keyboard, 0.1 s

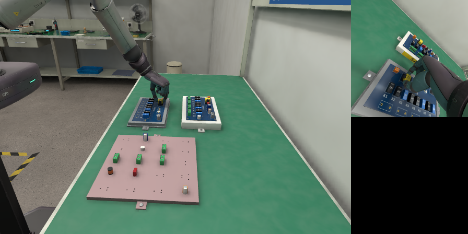R -59 389 952, 1 100 -1, 100 -1 -6, 9, tips 16 29 125, 15 61 126, 6 45 63, -10 42 56, -22 42 51. Base. Camera 422, 1 45 89, 100 -2 0

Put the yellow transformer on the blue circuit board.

> x9
